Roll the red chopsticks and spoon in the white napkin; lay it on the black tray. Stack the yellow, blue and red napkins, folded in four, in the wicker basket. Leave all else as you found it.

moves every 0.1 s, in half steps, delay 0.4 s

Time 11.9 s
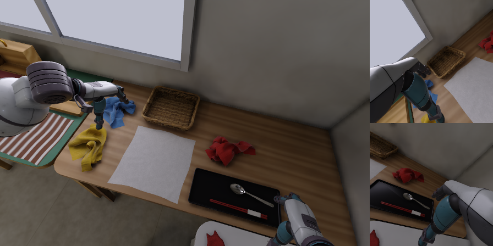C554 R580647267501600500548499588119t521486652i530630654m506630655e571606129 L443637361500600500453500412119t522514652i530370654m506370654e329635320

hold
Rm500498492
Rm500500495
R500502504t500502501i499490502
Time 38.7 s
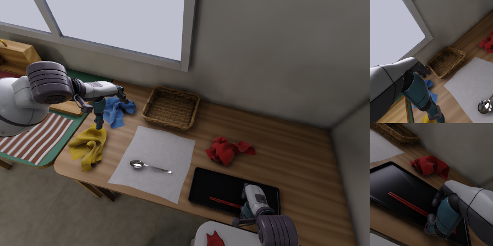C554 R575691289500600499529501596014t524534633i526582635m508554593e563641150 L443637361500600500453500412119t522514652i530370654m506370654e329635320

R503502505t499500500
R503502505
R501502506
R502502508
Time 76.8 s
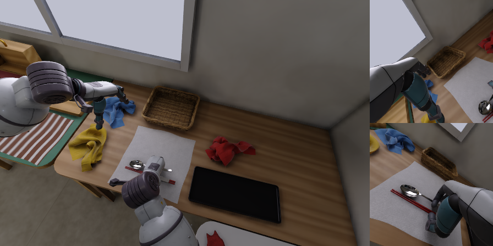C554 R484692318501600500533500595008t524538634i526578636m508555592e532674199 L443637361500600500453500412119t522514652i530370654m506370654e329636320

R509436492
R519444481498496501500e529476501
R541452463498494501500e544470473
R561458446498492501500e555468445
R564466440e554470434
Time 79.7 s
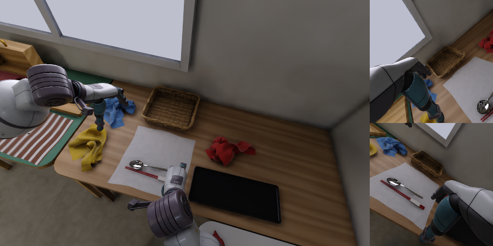C554 R503670298500600500527500596103t522496653i530621656m506619654e549661182 L443638359500600500454500411113t522509653i530376655m506375654e329636320

Rt500511500i500489500m500489500 L505520474t500488500i500511500m500511500
R497502499t500510500i500489500m500489500 L504520472500496500500t500488500i500511500m500511500
R498502501t500510500i500489500m500489500 L504520472500496500500t500489500i500510500m500511500
Rt500509500i500489500m500489500 L504524472498496501500t500490500i500511500m500511500
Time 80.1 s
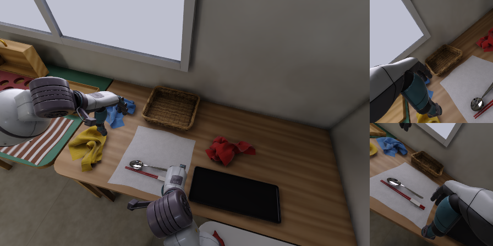C554 R503670298500600500527500596079t522509653i530611655m506605654e549661182 L444642353501600500456500410086t521496653i530389655m506389654e330639318

R498504501t500509500i500489500m500489500 L506526471498496501500t500491500i500511500m500511500
Rt500509500i500489500m500495500 L506526471500496500500t500491500i500511500m500511500
R498504501t500509500i500489500m500496500 L504526469500496500500t500491500i500506500m500510500
R497504499t500504499i500497499m500497499 L503528467500496500500t500491500i500506500m500505500
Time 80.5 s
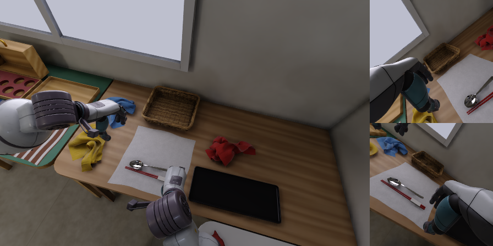C554 R503671298500600500527500596053t522521653i530598655m506591654e549661182 L445647347501600500458500409059t521482653i530403655m506403655e330642317

R497506499t500499500i500499500m500499500 L503528470501494502500t500497500i500504500m500504500
R498506501501500502500t500501500i500498500 L503528470t500497500
R498506501t500502500i500499500m499500500 L503530470500496500500t500498499i500503499
R497506499t501513497i500493498m500496499 L503530470500494500500t501491498i500507498m500503499e501514490
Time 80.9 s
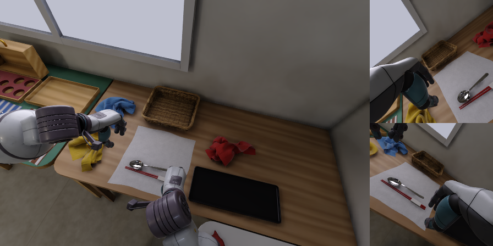C554 R502671299500600500527500596032t522531653i530584655m506583654e549662182 L446652341501600500461500408036t521471653i530414655m506416655e331646314

R497506499t500502500i500499500m500499500 L501530471t500499500i500501500m499500500
R498506501t500505499i500497500m500499500 L501530471500496500500i500498501m500499500
R498506501t501509498i500493499m500497499 L501530471498496501500
R498506501t500498500i500501500m500501500 L502528473498496501500
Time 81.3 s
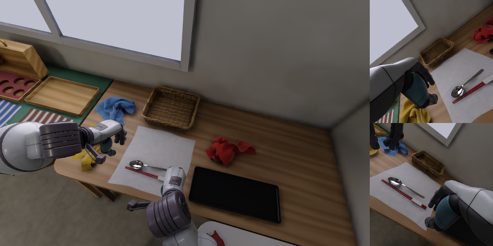C554 R502673299500600500527500596029t522533653i530583654m506582654e548662181 L446659335500600500465500406028t522466653i530419654m506418655e331650312

R498508501t499494502m500502501 L501530476500496500500
R498510501i500506501 L500530477
R497512502i500502501 L500528477500498500500
R497512502t500499500 L500528477500498500500
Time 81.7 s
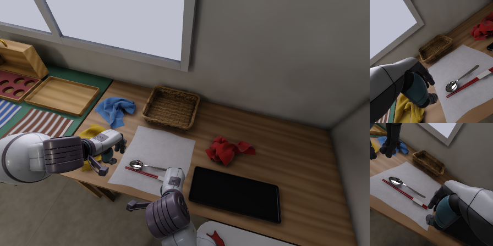C554 R501674299500600500527500596015t522542651i530576653m506579653e548663181 L447665329500600500468500405027t522466653i530418655m506418654e331653309

R498514501 L499528479500498500500
R498514501 L498528482500498500500
R498514501 L498528482500496500500
R498514501 L500526481e498508492
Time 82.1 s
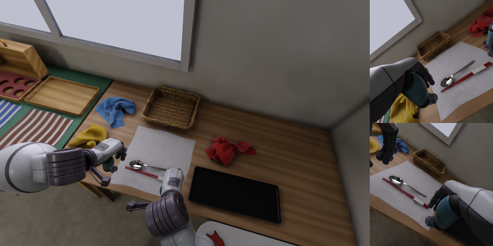C554 R501676299500600500527500596027t521534654i530582654m506582655e547663180 L447671323500600500470500405027t522466653i530418655m506418654e331657306

R498516501 L499524484500498500500
R498516501 L499524484
R498516501 L499526484500498500500
R497510499 L499518487
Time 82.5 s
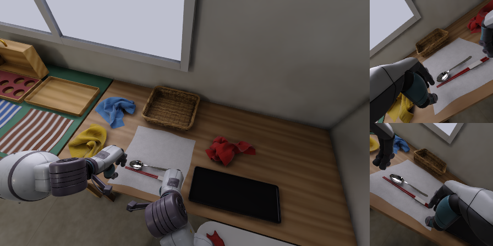C554 R500679299500600500527500596027t521534653i530582655m506582655e546664180 L446677319500600500472500404027t522466653i530418655m506418654e330660303

L500508496
R500500500
hold
hold
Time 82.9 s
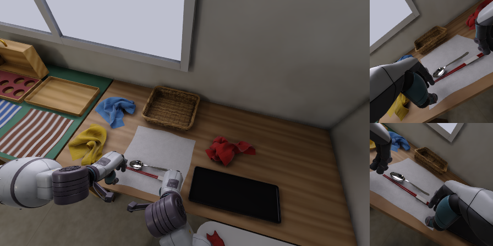C554 R500682299500600500527500596027t521534653i530582655m506582655e545666179 L446682316500600500473500404028t522466653i530418655m506418654e330662300

R500504500 L499504498
R500510500502502499500 L499510498502500499500
R500514500 L499514498
R500514500503500498500 L499514498504500500500
R500514500504500500500e503498486 L500514500
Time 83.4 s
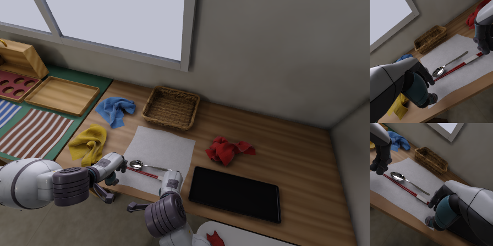C554 R500683299500600500527500596027t521534653i530582655m506582655e545666178 L446682316500600500473500404028t521466653i530418655m506418654e329662300

R499516498504500500500 L500514500503500498500
R502510499503500498500 L498510501
hold
R500500500
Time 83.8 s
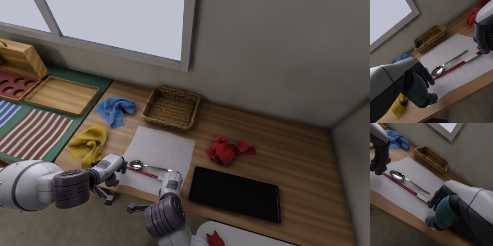C554 R500685300500600502527498596027t521534653i530582655m506582655e545667177 L446685316500600502473502404028t521466653i530418655m506418654e328663299

hold
hold
R500502500 L502502499
R500504500 L500504500
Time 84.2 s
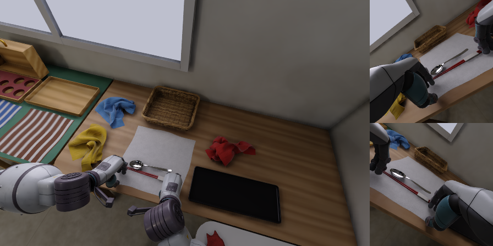C554 R500687299501600504527496596027t521534653i530582655m506582655e545666175 L446687316501600504473504404028t521466653i530418655m506418654e327663297

R500506500 L500506500
R500506500 L500506500
R500506500 L500506500
R500508500 L500506500
L500506500
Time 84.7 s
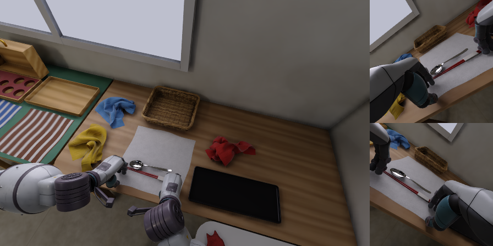C554 R500688299501600504527496596027t521534653i530582655m506582655e545667174 L446687316501600503473504404028t521466653i530418655m506418654e327664297

R500506500 L500506500
L501508502
hold
L500506500
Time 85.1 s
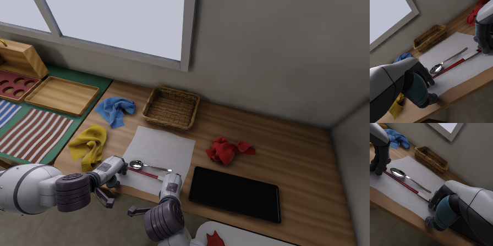C554 R500688299501600504527496596027t521534653i530582655m506582655e545667174 L446689315501600503473504404028t521466653i530418655m506418654e327664297

Rt501499501
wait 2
Rt501498500
hold
Rt501500500i500499500m500499500 Li500502500
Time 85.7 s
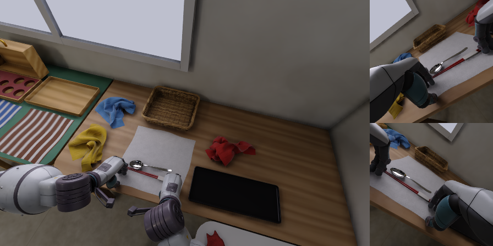C554 R500688299501600504527496596026t521535653i530582655m506582655e545667174 L446689315501600503473503404027t521466653i530418655m506418654e327664297

Rt500504500i500496500m500496500 L501504502t500497501i500505500m500504500
Ri500495500m500495500 Lt500496500i500507499m500505500
Rt500505500i500494500m500495500 Lt500495500i500507500m500505500
Rt500506500i500494500m500494500 L499506503t500494500i500506500m500505500
Ri500494500m500495500 Lt500494500i500505500m500505500
Rt500506500i500494500m500494500 Lt500494500i500506500m500505500
Rt500507500i500494500m500494500 Lt500492499i500506500m500505500
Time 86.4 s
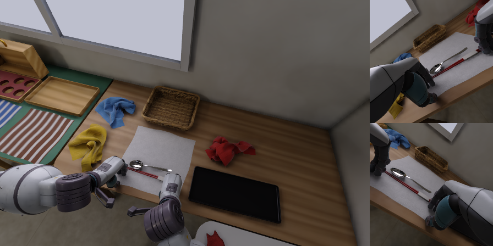C554 R500688299501600504527496596021t521536653i530578655m506578655e545667174 L446689315501600503473503404021t521464654i530424655m506422654e327664297

Rt500508500i500494500m500494500 Lt500492499i500506500m500505500
Rt501509499i500494500m500494500 Lt500492499i500507499m500505500
Rt501510499i500493500m500494500 Lt500494500i500506499m500505500
Rt500509499i500494499m500494500 Lt500494500m500505500
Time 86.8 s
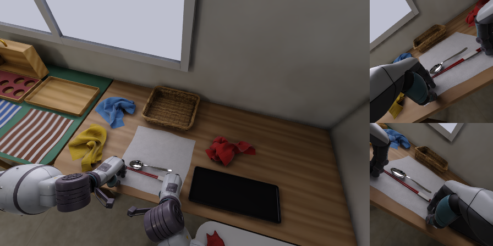C554 R500688299501600504527496596011t521539654i530570655m506571655e545667174 L446689315501600503473503404011t521461654i530430655m506428655e327664297

R501506502t500507499 Lt500494500m500505500
Rt500509499 Lt500492499m500505500
Rt501513496i500492497m500497498 Li500501500m500501500
Rt502521492i499486494m500494496 Lt501486495i500508497m500503498
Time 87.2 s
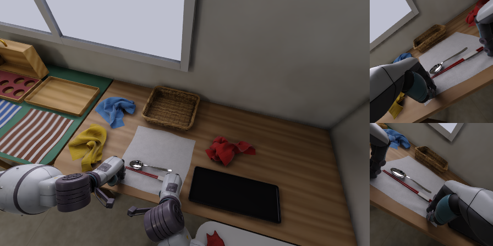C554 R500688299501600504527496596000t521547654i530564655m506564655e545667174 L446689315501600503473503404000t521454654i530438655m506434655e327664297

Rt503527488i499482492m501492495 Lt503478492i499515495m500505497
R501506502t503526489 Lt503473489i499518492m500508496
Rt504525490
Ri494488495
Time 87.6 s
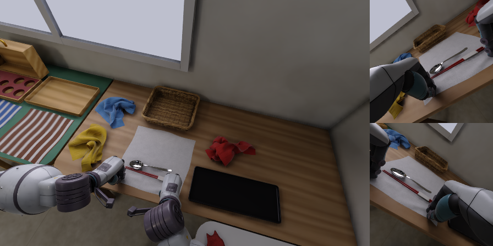C554 R500688299501600504527496596000t521550654i530563655m506560654e545667174 L446689315502600503473503404000t521451654i530436655m506438655e327664297

R498506501t503522491
hold
R501506502i495486494 L500506500
hold
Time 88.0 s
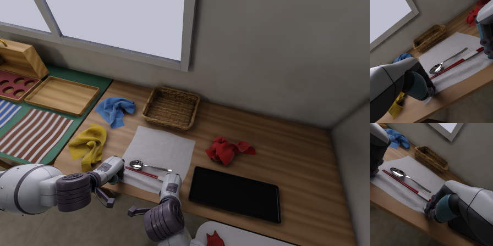C554 R500688299501600504527496596000t521554652i536557653m506560654e545667174 L446689316502600503473504404000t518449653i527439654m505441653e327664297

L500506500501500502500
R502508499i501484493
hold
hold
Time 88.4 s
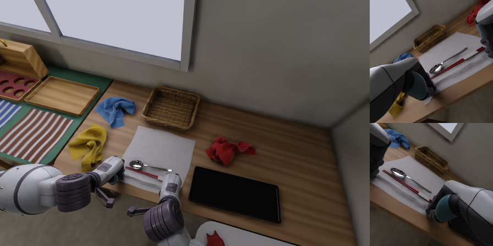C554 R500688300501600504527496596000t518554652i530561654m506561654e544667174 L446689316502600503473504404000t518449653i529440654m505441653e327664297

Ri494490495
hold
R499504503 L499502503
R499496503i495487494 L499496503
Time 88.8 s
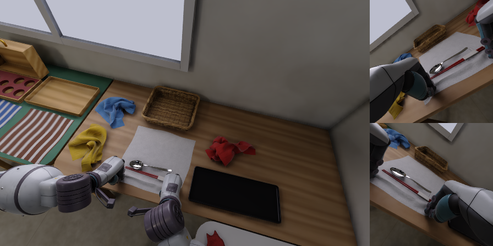C554 R500688299502600504527496596000t520555652i535556653m506561654e545667174 L446689316501600504473504404000t518449653i529440654m505441653e327664297

R499490503 L499490503
R501484502 L501484502
R501482502 L501482502
R502482503 L501482502
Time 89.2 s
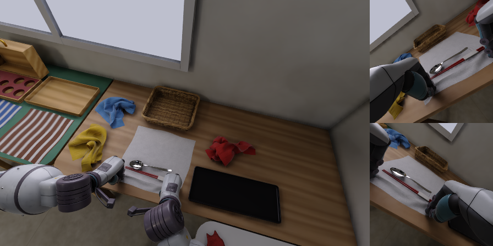C554 R500688300502600504527496596000t519555652i533559654m506561654e544667174 L446689316501600504473504404000t518449653i529440654m505441653e327664297

R500484504 L501484502
R499484503 L501484502t503499500i501496501m501495501
R500488500 L501488502
Rt503496502i499504501m500502500 L501494502
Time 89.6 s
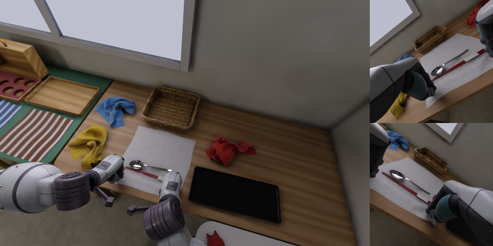C554 R500685300501600504527496596000t518556652i531560654m506562655e545667176 L446686316501600504473504404000t518449653i529440654m505441653e328664298

Lt502497499i501501499m500499500
Rt503497501
Rt502496500i500503500m499501500 Lt501498499
Rm499501500 Lt501498499
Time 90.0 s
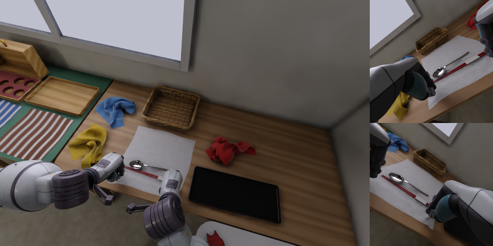C554 R500682300501600504527496596000t518555652i531560654m506562655e545666177 L446683317501600504473504404000t520449654i530435655m506437654e329663299

hold
Rt502498500i501501500 Lt501497499
R500500500500492500500t501494501i501505501m499506501 L499500498500508500500t501503500i500496500m500495501
R499500498498482501500t501482501i501517502m500517501 L496500498500516500500t501516501i500484502m500485501
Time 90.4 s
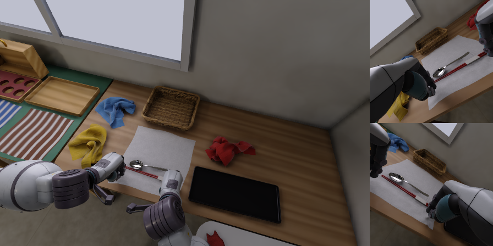C554 R500682300501600504527496596000t518555652i531563654m505564655e545666177 L446683317501600504473504404000t520449653i531435655m506436654e329663299

R499500498498476501500t501474501i500525501m500526501 L496500498498522501500t502523501i499476500m500481500
R497500499500474500500t501478500i499521499m501519499 L498500497498522501500t501523500i499478500m500479500e469474510
R499500498500472500500m501512499 L498498497498524501500m500485500
R499500498498472501500i499504499m501504499 L495500496498526501500i500495499
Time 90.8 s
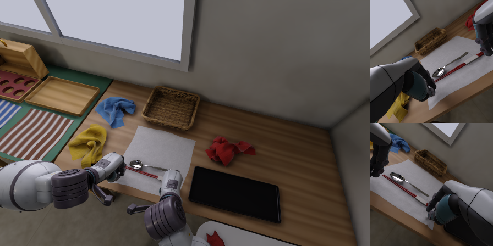C554 R500682300501600504523496597000t520549653i532568655m504568655e546665177 L446683316501600504469504405000t520450653i531433655m506434654e328663299

R498500497498470501500i499501500 L495500496497528499500
R496500498498468501500t500500501m500500499 L496500498497528499500
R499500498497466499500i499499500m500499500 L496500498498528501500
R500500500497466499500t501501500 L499500498498530501500
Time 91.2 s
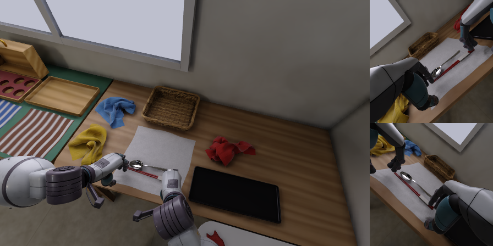C554 R500682300501600503504497600046t521525653i531591655m505591655e550661175 L446682316500600503454503411044t522474653i530409655m506410655e322658301

R499500498498464501500 L499500498497532499500
R499500498498464501500 L499500498497530499500
R499500498498466501500 L497500499498530501500
R500500500498468501500 L499500498498530501500
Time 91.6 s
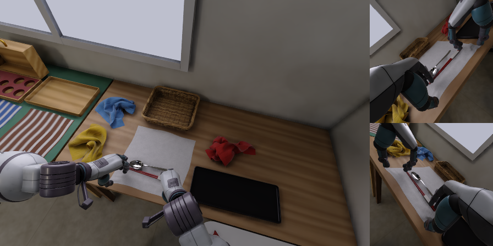C554 R500682300501600501480499598047t521524654i530591655m506591654e554656175 L445682315500600502436501423046t522475653i530409654m506409655e316652302

R500502500497470502500 L499500498497528499500e481468512
R500502500496470500500e512482519 L499500498497526499500
R498500501497472499500 L498500501498524501500
R500502500498474501500 L500502500498522501500
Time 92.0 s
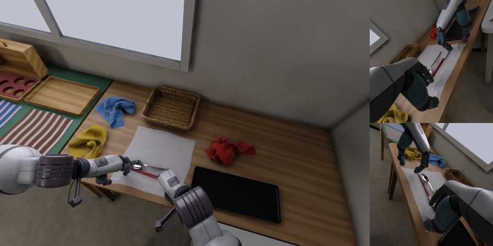C554 R499682299501600501456500590045t522525653i530591655m506591655e558651176 L445682314499600501421500439046t521475653i530409654m506409655e311647303

R499518498498482501500 L500520500498516501500
R500530500500490500500 L500536500498510501500
R498526501 L500532500
hold
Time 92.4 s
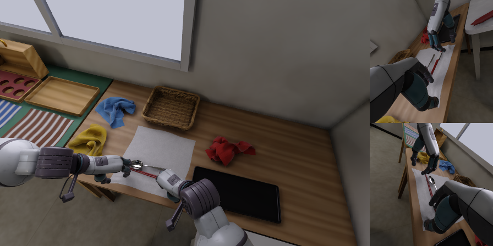C554 R499682299501600499438502579045t522525653i530591655m506591655e560648179 L444682314499600500411499455046t521475653i530409654m506409655e308641305

hold
hold
hold
R500504500 L500502500
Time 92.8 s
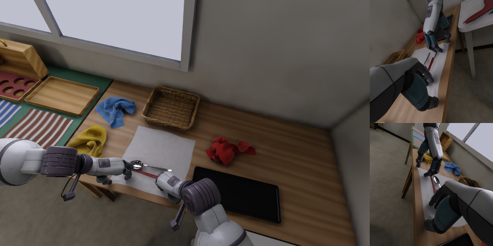C554 R499687299501600499433502574045t522525653i530591655m506591655e559649180 L445688314498600499408498461046t521476653i530409654m506409655e307641305

R500506500 L500506500
R500508500 L500508500
R500506500 L500508500
R500508500 L500508500
hold
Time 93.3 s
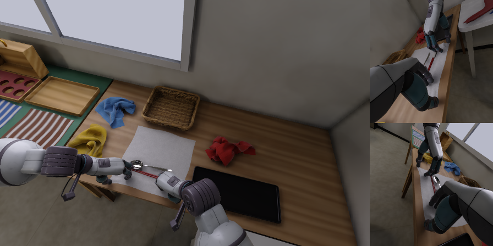C554 R499688299501600499433502574045t522525653i530591655m506591655e559649180 L444688314498600499408498461046t521476653i530409654m506409655e307641305

Ri500501500m500501500 L497508499
hold
L500508500498500501500i500500501
L500508500i500500501
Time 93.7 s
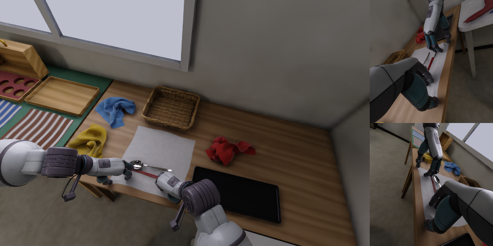C554 R499688299501600499433501574045t522525653i530590655m506590655e559649180 L445689314499600500408499461046t521476653i530409654m506409654e307641304

hold
Rm500501500
Ri501502500
Rm500502500 Li500498500
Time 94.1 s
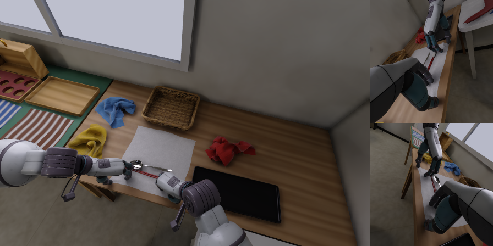C554 R499688299501600500433501574045t522525653i530590654m506591654e559649179 L445689314500600500408499461046t521476653i530410654m506409654e306641304

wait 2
Li501498501
Rt499499500
Rm501500501 L498508501500500500500
R501508497i500502501 L497508499502500499500
hold
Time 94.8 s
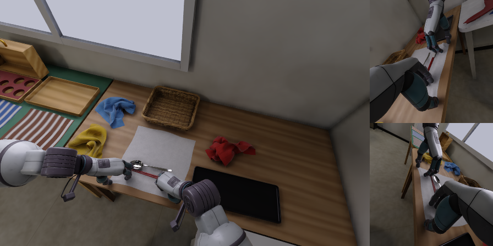C554 R499688299501600499433501574046t522525653i530591654m506592654e559649179 L445689314500600499408500461046t521476653i530409654m506409654e306641304

L500508500i500498500
R500508500 Li500498500
Rm499500500
Lt500500501i500498500
R500506500
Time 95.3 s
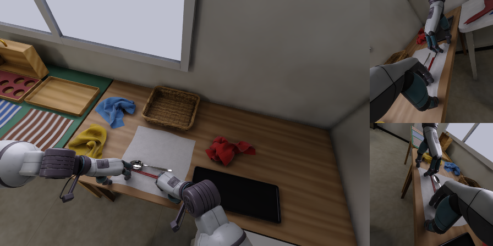C554 R499688299501600500433501574047t521525653i530591655m506592655e559649179 L444689314501600501408501461046t522475653i530409655m506409655e305641303

Ri500501500
hold
Lt500501500
R500506500500500500500
hold
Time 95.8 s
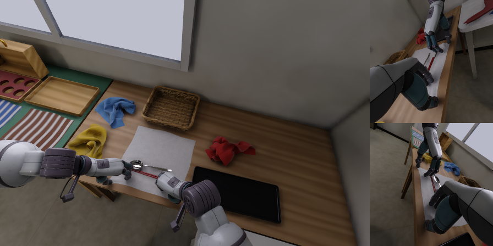C554 R499688299501600500433501574046t521524653i530591655m506591655e559649179 L444689314500600500408500461046t521475653i530408655m506409655e306641303

Li499500500
Rt501501500i500499500m500498500 Lt500498500i500502500m500502500
Rt501505500i500495500m500495500 Lt500495500i500505500m500505500
R500508500t500508500i500492500m500491500 Lt500491500i500509500m500509500
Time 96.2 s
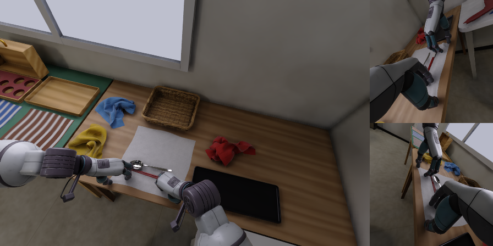C554 R499688299500600500433500574046t521524653i530591654m506591654e559649179 L444689314500600500408500461046t521475653i530408655m506409655e306641304

Rt500511500i500488500m500489500 Lt500488500i500511500m500510500
Rt500510500i500489500m500495500 Lt500493500i500506500m500505500
Rt500503500i500493499m500495500 Lt500494500i500507500m500505500
Rt500502500i500493499 L500508500t500499499i500504499m500501500
R504508500t500502499i500493498m500498499 Lt501490498i500510498m500504499
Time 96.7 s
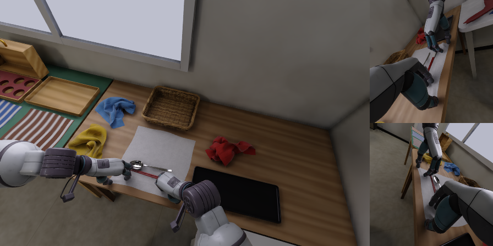C554 R499688299500600500433500574040t521528653i530589655m506587655e559649179 L444689314500600500408500461040t521473654i530411655m506413655e306641304

Rt501511497i500487497m500496498 Lt502481495i500516496m500506498
Rt502520494i500481495m501494497 Lt502477493i499519495m500508497
Rt502519494i499483495m501493498
Rt501512496 L498504501t500495499i500505499
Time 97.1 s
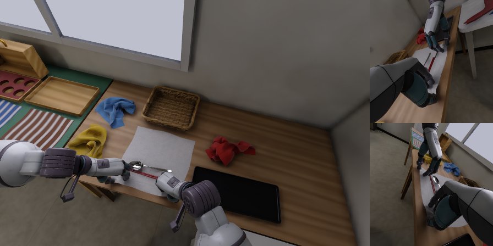C554 R498688299500600500433499574025t521536653i530584655m506579655e559650179 L445689314501600500408501461027t521466654i530416656m506421655e306641304

R502504499t500503499i500496499m500498500 L498506501t500501501i500501500m500500501
Rt500499501i500498500m499500501 Lt500504502i500500501
R500506500t500496502i500499501m499501501 Lt499505502i500499501m500499502
Rt499495502i500500501m500501501 Lt499505502
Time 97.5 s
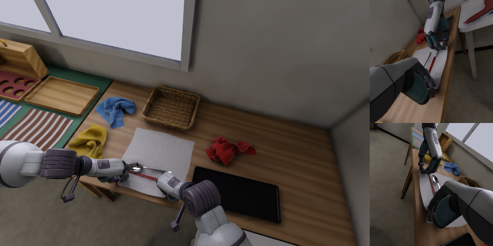C554 R499689299500600500433500574000t523551649i530570652m506573652e559650179 L445689314501600500408501461000t523448649i529429652m506428652e306642303

Rt499495502i500501501m500501501 L498508501t499504502i500498501m500500501
Rt499495502i500503501 Lt500504501
Rt500495502m500501501
Ri500503502
